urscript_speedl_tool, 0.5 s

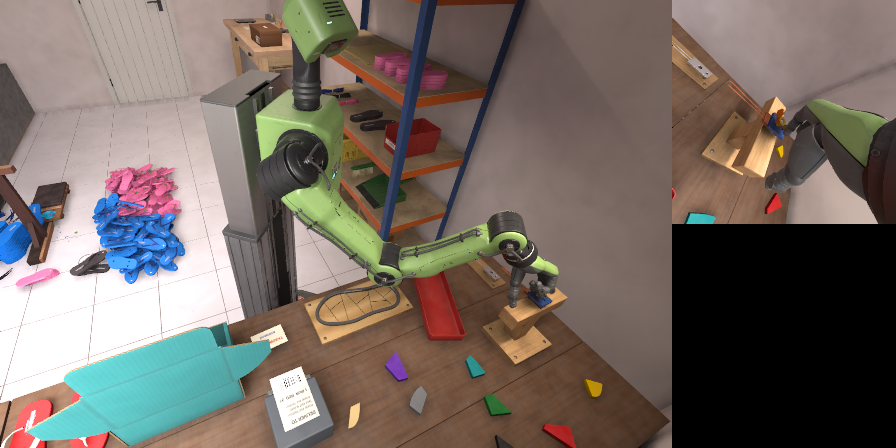R 484 622 465, 12 93 -36, 95 0 32, 48, tips 15 2 124, 16 87 126, 6 44 74, -10 40 66. Base. Camera 831, 3 66 75, 100 -4 0

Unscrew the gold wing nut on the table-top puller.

speedl(in_tool([0.020, 0.062, -0.010, -0.04, 0.00, -0.12]), a=5)
rq_move(122)
set_thumb([0.000, 0.000, 0.000])
set_index([-0.002, 0.009, 0.000])
set_middle([0.000, 0.000, 0.000])
set_ring([0.000, 0.000, 0.000])
set_base([0.000, 0.000, -0.002])
